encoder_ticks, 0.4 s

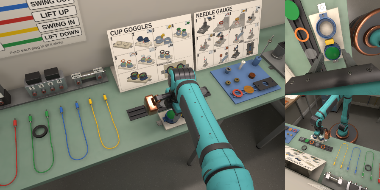R joints 12 -8 113 0 75 -105, 557 -106 56, 0 0 -100, -100 -6 0, 57. Camera 152 186 821, 56 -21 -80, -30 -95 3
2184,1958,3328,2046,2903,851,57

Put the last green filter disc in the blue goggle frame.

2189,1960,3318,2046,2912,846,60
